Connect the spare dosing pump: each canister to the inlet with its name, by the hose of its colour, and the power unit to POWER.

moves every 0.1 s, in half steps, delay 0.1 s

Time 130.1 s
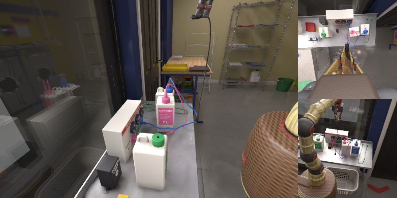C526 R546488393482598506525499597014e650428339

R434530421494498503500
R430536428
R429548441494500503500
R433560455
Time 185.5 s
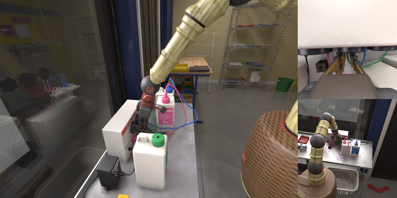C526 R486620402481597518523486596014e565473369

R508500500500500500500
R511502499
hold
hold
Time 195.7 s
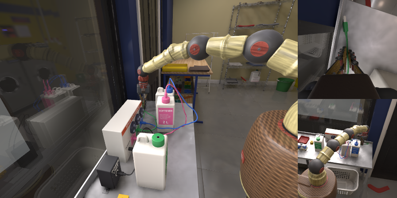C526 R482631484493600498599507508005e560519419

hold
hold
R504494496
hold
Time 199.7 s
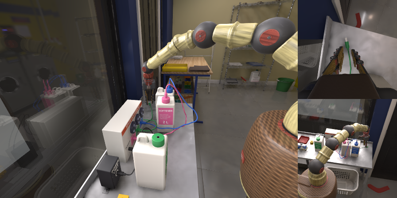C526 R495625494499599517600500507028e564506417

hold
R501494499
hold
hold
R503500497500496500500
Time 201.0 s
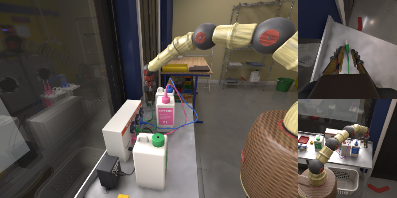C526 R495628495498598519599500514028e564508418

R503506497
R503506497
R503506497
R503496497
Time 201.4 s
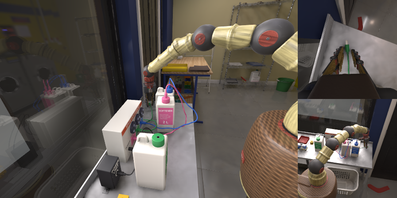C526 R495630495497598519599500514028e564509418

hold
hold
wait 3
R501496496500500500472
R501496496503500500500
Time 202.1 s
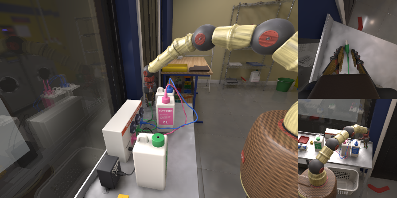C526 R495630495498598518599500514028e564509418

hold
hold
hold
hold
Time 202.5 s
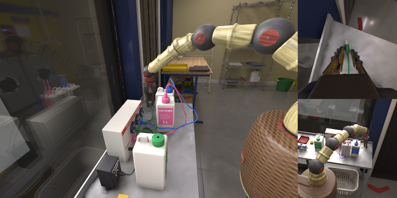C526 R495630494498598520599500514021e564509418

hold
hold
hold
hold
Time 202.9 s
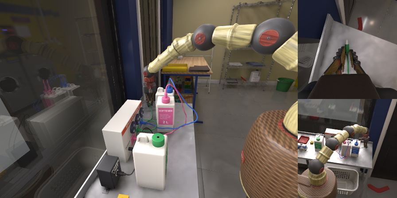C526 R495630494498598519599500514014e564509418

hold
hold
hold
hold
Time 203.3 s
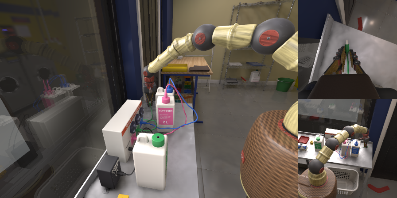C526 R495630494498598519599500514014e564509418

R501466499
R501434496
R497398492
R496386483
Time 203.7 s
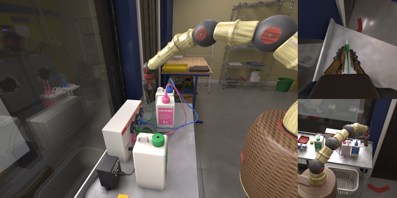C526 R495622494497598520599500514014e565505417

R493376480
R492378476
R490380472
R491380468
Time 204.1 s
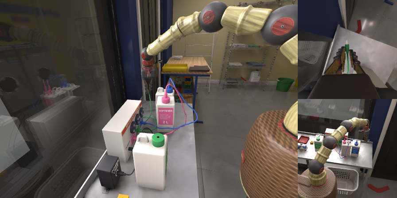C526 R493595490497598520599500514014e568487410

R491380459497500500500
R491382454497498500500
R492386447499492499500
R492390441499486499500
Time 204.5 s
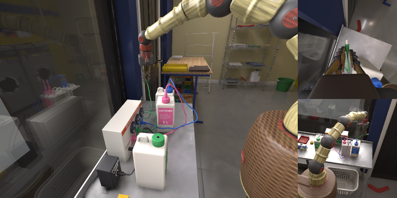C526 R491575483497598519599500515014e571477405

R491392432500484500500
R494398427500484500500
R495400422499484499500
R495404422499484499500
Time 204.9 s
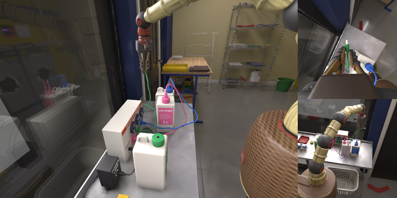C526 R489554469494598519596500526014e576464395

R494408418499484499500
R493414413499482499500
R494424408499476499500
R496436410497468500500
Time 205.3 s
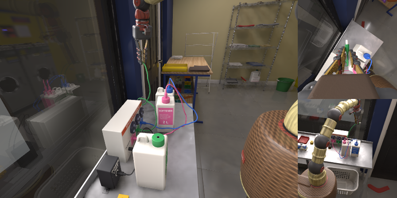C526 R488536453493598518592500538014e581454384

R498450414496456499500
R498462419497444497500
R498472422497438497500
R498480422497436497500
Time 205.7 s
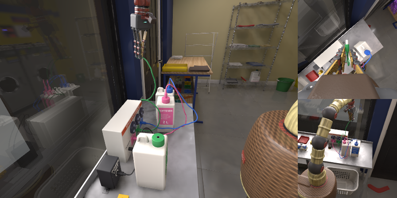C526 R487527435488598514575499567014e587447375

R499484421497436497500
R501488419497436497500
R501494419497438497500
R502498421497438497500
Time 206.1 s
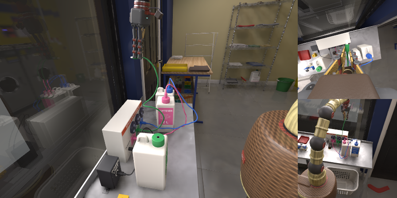C526 R486524419485599507538499593014e591443369

R505504421497438497500
R508504420498438496500
R511508423499440489500
R512508430502442480500
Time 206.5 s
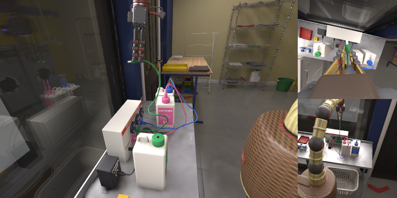C526 R487526402486599500494499600014e594441364

R513512436504446471500
R513514439508448467500
R516518441514448467500
R517518443517448470500
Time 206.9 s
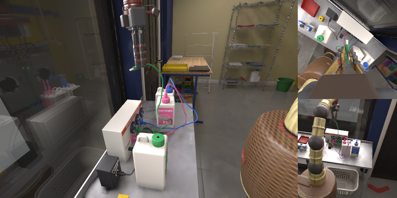C526 R489529388506600503456500590014e588443360

R522518444520450472500
R522520447523450472500
R520522445526450475500
R517524445527448476500
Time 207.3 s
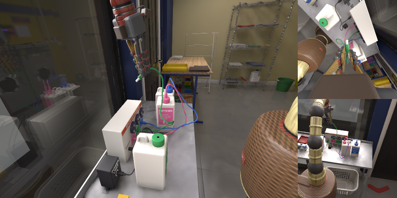C526 R492534376521595523427500568014e582445352

R519524447529448480500
R518522448530450482500
R519522447533452484500
R519526447536454487500
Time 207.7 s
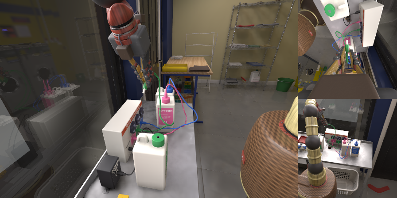C526 R496540364519582554406500533014e582446338

R519528444542458490500
R519528444548462492500
R520528442551464495500
R519528444552464496500
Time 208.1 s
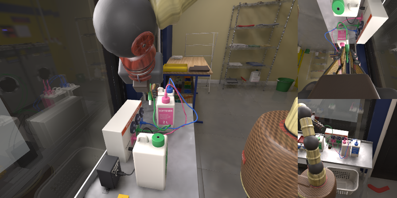C526 R499546353507562578400500508014e582449329

R519530444552464499500
R519534444551466503500
R518542451543472507500
R515548460530478506500
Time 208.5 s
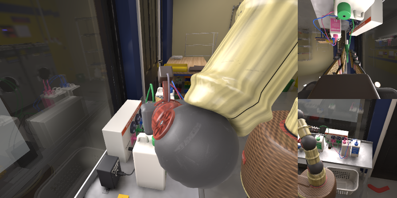C526 R502553341484530594401502483014e580456315

R510550477517488502500
R507546493
R503528500
hold
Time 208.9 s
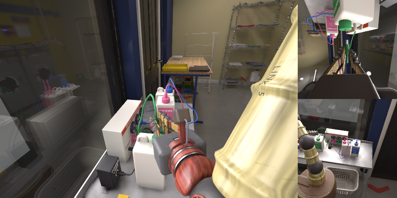C526 R504564337477519596403502476014e575467305

hold
hold
hold
R503496503
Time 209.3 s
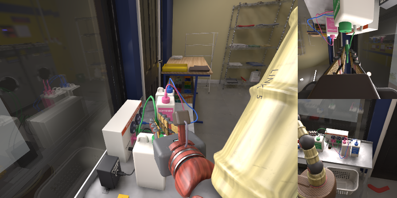C526 R504564337477519595403502476014e575467306

R503498506
R503498506
hold
hold
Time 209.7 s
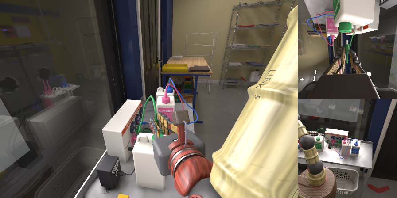C526 R504564337477519595403502476014e575467306

hold
R503500503
R504504504
R507508504
R509508502
R509508502
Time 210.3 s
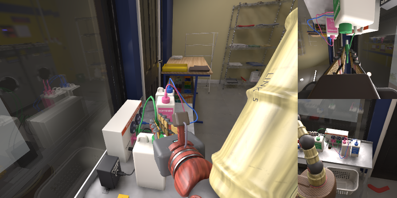C526 R504565338477519595403502476014e574468305

R507508504
R507508504
R506508503
R506506503
